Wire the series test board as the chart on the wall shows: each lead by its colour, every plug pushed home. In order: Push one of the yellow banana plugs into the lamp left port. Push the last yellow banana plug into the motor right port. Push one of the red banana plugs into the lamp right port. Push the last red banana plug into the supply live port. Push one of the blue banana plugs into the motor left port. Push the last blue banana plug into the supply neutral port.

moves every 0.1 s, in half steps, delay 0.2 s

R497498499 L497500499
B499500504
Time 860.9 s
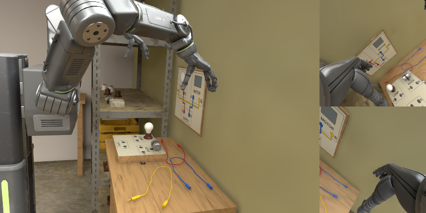C512 R537521452500600500596500528081t513490603i518589604m503590605r489590602l476588586e464478389 L477501541500600500404500473081t513510603i518411604m503410605r489410602l476412586e392470577

B496499515
B492498530
B488497544
B485497555
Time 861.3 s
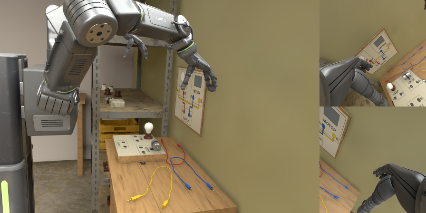C512 R537521456500600500595500531081t513490603i518589604m503590605r489590602l476588586e465479390 L474501543500600500405500470081t513510603i518411604m503410605r489410602l476412586e390470577

B482496564
B480495570
B480495574
L499498498 B480495574
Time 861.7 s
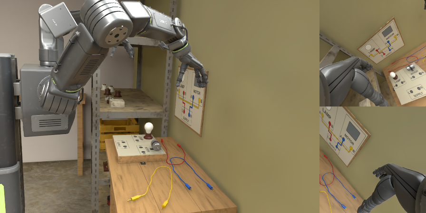C512 R532520476500600500589500546081t513490603i518589604m503590605r489590602l476588586e473479398 L455501551500600500411500454081t513510603i518411604m503410605r489410602l476412586e369470571

B481495570
B483496563
R499500498 B486497553
B488498542
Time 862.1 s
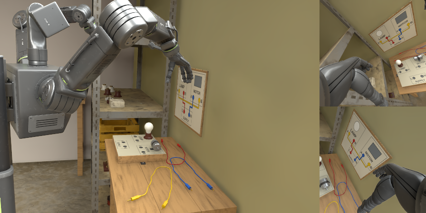C512 R522520500500600500577500564081t513490603i518589604m503590605r489590602l476588586e480478411 L431501557500600500423500436081t513510603i518411604m503410605r489410602l476412586e342470558

B492498528
B496499513
hold
hold
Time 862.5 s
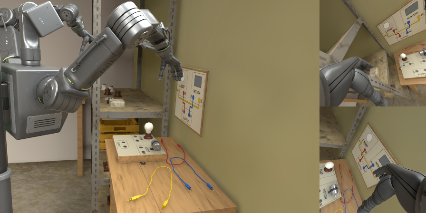C512 R514520512500600500569500572081t513490603i518589604m503590605r489590602l476588586e484478421 L417501558500600500431500428081t513510603i518411604m503410605r489410602l476412586e327470548

hold
hold
hold
hold
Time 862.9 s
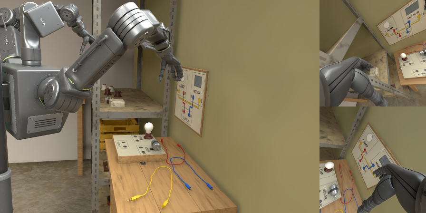C512 R515521512500600500569500572081t513490603i518589604m503590605r489590602l476588586e484479421 L418501559500600500431500428081t513510603i518411604m503410605r489410602l476412586e327470547

Ri499500500m500489500r500496501
Ri497500500m500467492r500476499l501487505
Ri496500500m501452473r501449481l504461502
Ri496500500m502459461r502449459l506446482
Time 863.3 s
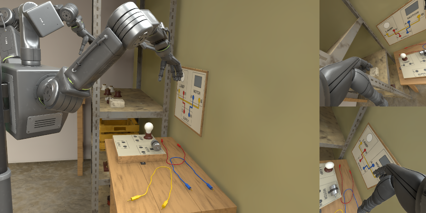C512 R515521512500600500569500572081t513490603i517589604m503584605r489588603l476588586e484479421 L418501558500600500431500428081t513510603i518411604m503410605r489410602l476412586e327470547

Rm502478465r503469456l505459462
Rr502492470l503482463
Rm500499493r500500489
Rm500500498r500501497l501500495
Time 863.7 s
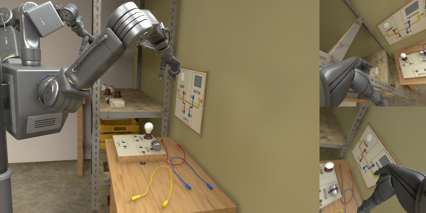C512 R514521512500600500569500572061t513490603i513588604m505537566r492533562l482532563e484478421 L418501558500600500431500428081t513510603i518411604m503410605r489410602l476412586e327470547

R494494494t500504501i500495501r500500499l500500497
R481482482t500508500i500490497r500500499l500500498
R464468461500498500500t500511497i500488492
R444452434501492502500t500513490i500491489
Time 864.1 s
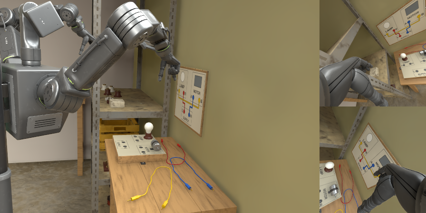C512 R514520512500600500569500572057t513491604i513584605m505537563r492534556l482532551e484478420 L418501558500600500431500428081t513510603i518411604m503410605r489410602l476412586e327470547

R430448410501484502500t500513487i500491488
R425458391502474503500t500511489i500490493
R430480384503466505500t501511494i501489496e492578387
R441504386503458508500t501510498i501491499e496594392
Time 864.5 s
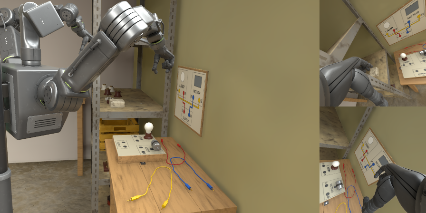C512 R506513501500600501565500576033t513508594i513570594m505537562r492534556l482533550e481480411 L417501558500600500431500428081t513510603i518411604m503410605r489410602l476412586e326470547

R453526394503452508500t501512500i501490500e502608405
R463544405501450509500t501509500i501495500e510622421
R471556416501450509500i501495500e522634442
R478560431500454507500t500497499i501496498e525632462
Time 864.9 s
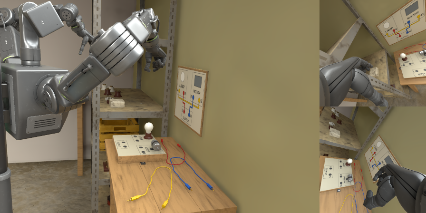C512 R497514483496600503547499588015t514520591i514558592m505537562r492534556l482533550e480494393 L418501558500600500431500428081t513510603i518411604m503410605r489410602l476412586e327470547

R484560443499458506500t499494500i500499500e511606469
R487566448499456506500t500499500i500499500e473554460
R489576447497454507500t500503500e435502445
R492588441500452507500e419482443
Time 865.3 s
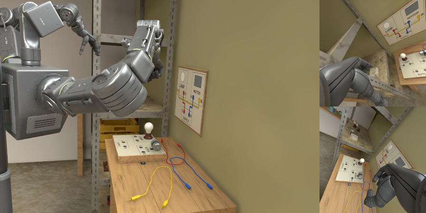C512 R494524471491600503524499597014t514520590i515554591m505536562r492534556l482533550e484516385 L418501558500600500431500428081t513510603i518411604m503410605r489410602l476412586e327470547

R495596438501452509500t500505498i500495498
R501604440501452509500t501511495i502489494m500500497r500500498l500500498
R506612443499452510500t501501500i500501500m500501500r499500500l501500500
R505620446498452508500t500498501m500500501r500500501
